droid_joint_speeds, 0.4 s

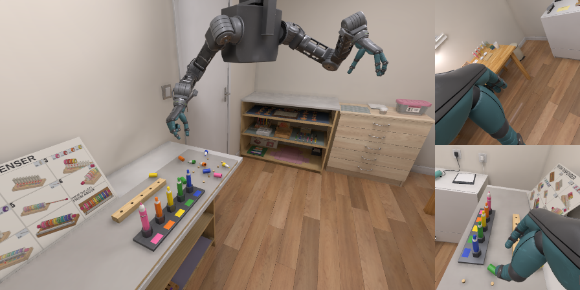R joints -55 -1 47 127 28 -41 51, 173 -563 228, 41 12 -91, 27 -96 0, 21, tips 15 22 125, 15 71 125, 6 44 74, -10 40 66. L joints 50 39 -42 118 38 -97 49, 543 169 478, 0 0 -100, -100 0 0, 96, tips 15 12 123, 21 -106 124, 4 -106 125, -13 -107 122. Torso joints 728. Base. Camera 944 -888 570, -75 50 -43, 56 83 -1

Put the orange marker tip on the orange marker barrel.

[0.00, 0.00, 0.00, 0.00, 0.00, 0.00, 0.00, 0.78, 0.000, 0.000, 0.000, 0.000, 0.000, 0.000, 0.000, 0.000, 0.000, 0.000, 0.000, 0.000, 0.00, 0.00, 0.00, 0.00, 0.00, 0.00, 0.00, 0.00, 0.000, 0.000, 0.000, 0.000, 0.000, 0.000, 0.000, 0.000, 0.000, 0.000, 0.000, 0.000, 0.000, -0.118, 0.211, 0.000]
